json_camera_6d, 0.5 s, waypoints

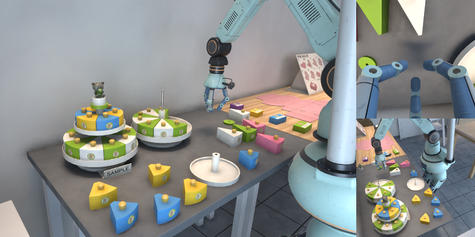R 148 -45 1141, -5 94 33, -100 -2 -9, 30, tips 0 -23 146, 20 12 146, -20 11 146. Base. Camera 455, 5 -94 -34
{"arm": {"position": [0.148, -0.045, 1.141], "rotation": [0.082, 0.336, -0.938, -0.996, -0.016, -0.092], "gripper": 0.030, "thumb": [0.000, -0.023, 0.146], "index": [0.020, 0.012, 0.146], "middle": [-0.020, 0.011, 0.146]}, "base": [0.000, 0.000, 0.000]}

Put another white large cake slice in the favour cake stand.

{"arm": {"position": [0.208, -0.054, 1.200], "rotation": [-0.619, 0.240, -0.748, -0.784, -0.244, 0.570], "gripper": 0.030, "thumb": [0.000, -0.023, 0.146], "index": [0.019, 0.011, 0.146], "middle": [-0.020, 0.011, 0.146]}, "base": [0.000, 0.000, 0.000]}
